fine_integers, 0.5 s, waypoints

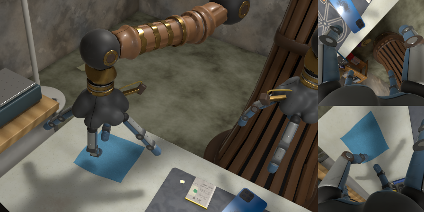R 725 -430 841, -1 0 -100, 96 30 -1, 30, tips 0 -25 179, 146 0 157, 0 25 179, -146 0 157. L 497 -25 909, 0 0 -100, 0 -100 0, 195, tips 0 110 179, 110 0 179, 0 -110 179, -110 0 179. Camera 1195 -78 1479, -70 -31 -65, -49 87 11
72539,-43028,84061,-18578,-25184,78,2992,0,-2469,17876,14635,2,15720,0,2483,17882,-14632,2,15723,49719,-2530,90905,-31393,5,23,19540,0,10978,17881,10985,-1,17878,-1,-10985,17878,-10984,2,17878

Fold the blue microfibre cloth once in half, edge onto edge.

74053,-42439,79107,-21189,-23187,-1,2959,0,-2463,17877,14639,2,15716,-1,2450,17867,-14639,2,15716,49696,-2535,90913,-31402,-1,20,19540,0,10978,17881,10985,-1,17878,-1,-10985,17878,-10984,2,17878
